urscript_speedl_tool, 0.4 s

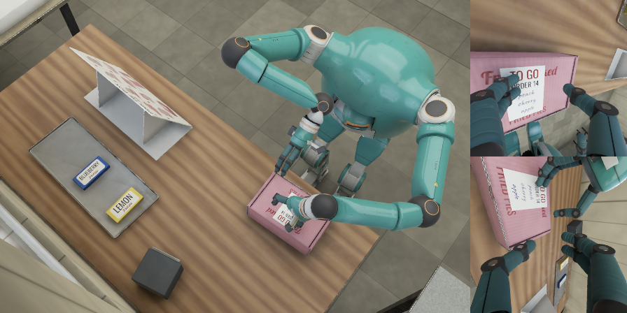R 144 1288 608, -46 65 -61, -39 -76 -52, 40, tips 0 -29 145, 12 28 147, -12 28 146. L 138 1350 493, -39 87 29, -70 -49 52, 68, tips 0 32 145, 12 -54 148, -12 -53 148. Base. Camera 1479, -1 89 45, 100 1 0

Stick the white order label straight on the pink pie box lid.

speedl(in_tool([-0.190, 0.089, 0.000, 0.37, 0.00, 0.01]), a=5) # right
rq_move(174) # right
set_thumb([0.000, 0.000, 0.000]) # right
set_index([0.000, 0.000, 0.000]) # right
set_middle([0.000, 0.000, 0.000]) # right
speedl(in_tool([-0.059, -0.032, 0.057, 0.00, 0.00, 0.00]), a=5) # left
rq_move(160) # left
set_thumb([0.000, 0.000, 0.000]) # left
set_index([0.000, 0.061, -0.005]) # left
set_middle([0.000, 0.055, -0.002]) # left
set_base([0.000, 0.000, 0.000])
